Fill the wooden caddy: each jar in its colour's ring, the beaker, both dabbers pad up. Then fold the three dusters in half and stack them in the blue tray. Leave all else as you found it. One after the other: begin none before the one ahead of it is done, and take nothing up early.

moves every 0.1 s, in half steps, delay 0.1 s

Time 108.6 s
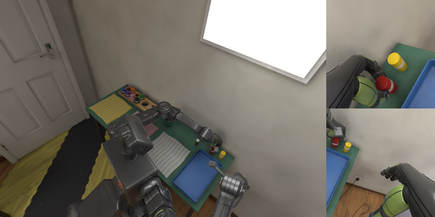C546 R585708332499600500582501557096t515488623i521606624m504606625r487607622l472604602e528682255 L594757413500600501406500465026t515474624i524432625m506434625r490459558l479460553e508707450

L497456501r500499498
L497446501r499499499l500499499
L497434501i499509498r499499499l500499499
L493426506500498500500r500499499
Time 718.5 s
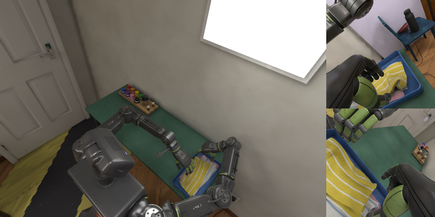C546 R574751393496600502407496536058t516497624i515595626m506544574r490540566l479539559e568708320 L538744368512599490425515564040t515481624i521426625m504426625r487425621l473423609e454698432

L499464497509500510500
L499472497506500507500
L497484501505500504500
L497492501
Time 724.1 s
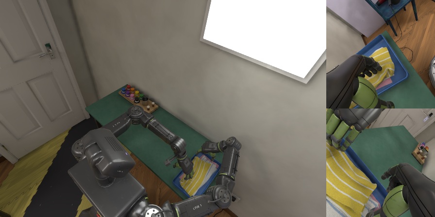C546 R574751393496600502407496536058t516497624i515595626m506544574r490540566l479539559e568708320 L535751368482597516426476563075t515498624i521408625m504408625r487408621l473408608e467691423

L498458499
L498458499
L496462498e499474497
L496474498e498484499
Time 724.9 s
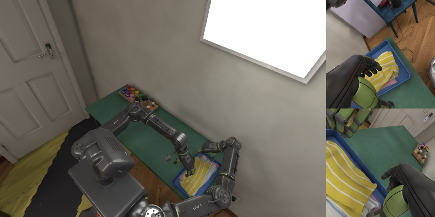C546 R574751394496600502407496536058t516497624i515595626m506544574r490540566l479539559e568708320 L535741368482597516427476563075t515498624i521408625m504408625r487408621l473408608e467685422

R493484501500504500500t500491499i501510498 L484488513497500497500t500513499i500491500m500487500r501488500l500493497
R492478503499506497500t500491499 L477482519496500494500t500514499i500489500m500486500r501489500l499488494
R490474502499508497500 L473478523494500493500i500492500
R490468502499510497500 L469476528492500492500i500495499r500495500
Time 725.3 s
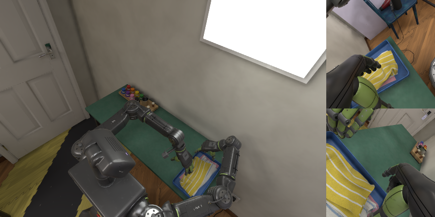C546 R573747394497600501409497540072t515488623i515605624m506544574r490540566l479539559e569707319 L531738371485598513426480564096t515512623i521397625m504395625r488397621l472399604e461685427

R490464504499510497500 L463474530492500492500
R484460506499512497500 L457472536492498492500
R478458506499514497500 L450474542492498492500
R467462510498514499500 L442480549494498493500e424504537
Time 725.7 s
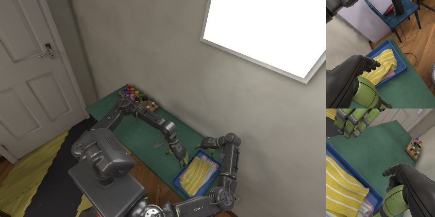C546 R570739395500600500413499549072t515488623i515605624m506544574r490540566l479539559e570704317 L522733379491599507424489564096t515512623i521395624m504394625r488393622l472398603e447686436

R458468513498514499500 L437486556497496497500e416500534
R449476513500514500500 L437490558497494497500
R446482514500512500500e501496492 L437494558499494497500
R446484514500512500500 L437494558498494499500
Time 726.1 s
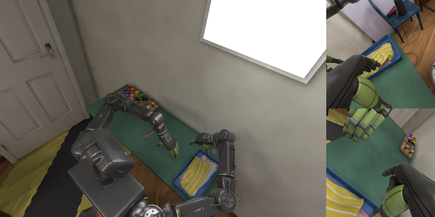C546 R559734399500600500419500558072t515488623i515605624m506544574r490540566l479539559e570703316 L507730393495600505421493561096t515512623i521395624m504394625r488393622l472398603e428687442

R446484514500512500500 L435492555498494499500
R444488513500512500500 L435494555498494499500
R444486513502510501500 L437492556499496497500
R446486514502510501500 L437492558499496497500
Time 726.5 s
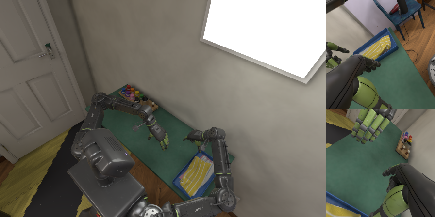C546 R547731402500600500424500565072t515488623i515605624m506544574r490540566l479539559e570702316 L493729406497600503419496558096t515512623i521395624m504394625r488393622l472398603e409690444

R446484514500512500500 L437494556498494499500e417506491
R449486513500512500500 L440494555498494499500e423504487
R451486512502510501500 L441492553498494499500e425504483
R454488511499510502500 L447494549498496499500
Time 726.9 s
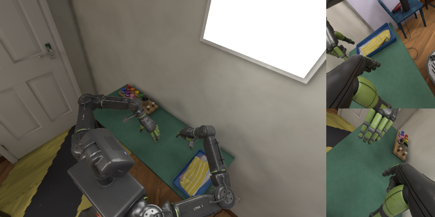C546 R537729405500600500429500571072t515488623i515605624m506544574r490540566l479539559e570701319 L482728416498600501416498555096t515512623i521395624m504394625r488393622l472398603e391691441

R457488510499510502500 L452494543499496497500
R464488509500508500500 L458494539499496497500
R469490506500506500500e496490509 L463494532500496500500
R474492504502506501500e498490506 L469496526500496500500
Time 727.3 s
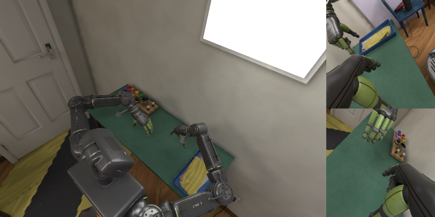C546 R528726408500600499434500576072t515488623i515605624m506544574r490540566l479539559e568699322 L471727426500600500415500552096t515512623i521395624m504394625r488393622l472398603e380692437

R480494502 L475496522
R484496502500504500500 L480498516
R488494502 L487496510500498500500
R494496500 L494496504
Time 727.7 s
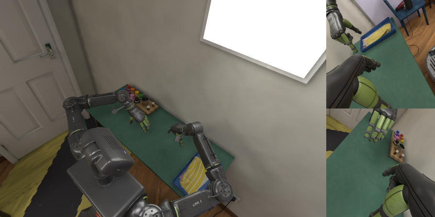C546 R525726409500600500436500577072t515488623i515605624m506544574r490540566l479539559e568698324 L468727430500600500414500551096t515512623i521395624m504394625r488393622l472398603e376692435

L498496499500500500500
hold
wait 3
R502498494 L502498494
hold
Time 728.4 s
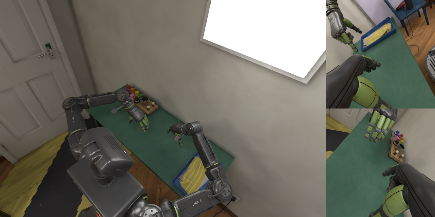C546 R525726408500600500436500577072t515488623i515605624m506544574r490540566l479539559e568698324 L468727430500600500414500551096t515512623i521395624m504394625r488393622l472398603e375692435

hold
hold
hold
hold
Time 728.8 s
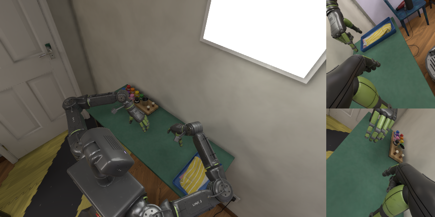C546 R525726408500600500436500577072t515488623i515605624m506544574r490540566l479539559e568698323 L468727429500600500414500551096t515512623i521395624m504394625r488393622l472398603e376692435

hold
hold
hold
hold
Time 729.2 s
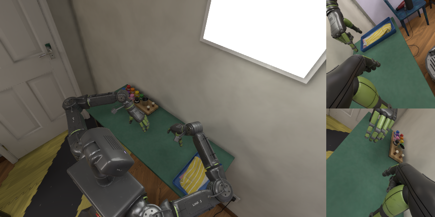C546 R525726408500600500436500577072t515488623i515605624m506544574r490540566l479539559e568698323 L468727429500600500414500551096t515512623i521395624m504394625r488393622l472398603e376692435

hold
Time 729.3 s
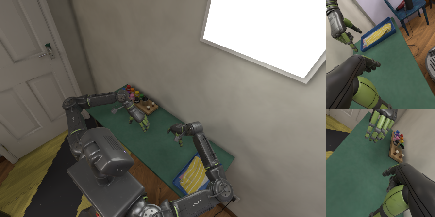C546 R525726408500600500436500577072t515488623i515605624m506544574r490540566l479539559e568698323 L468727429500600500414500551096t515512623i521395624m504394625r488393622l472398603e376692435

hold
hold
hold
hold
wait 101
done
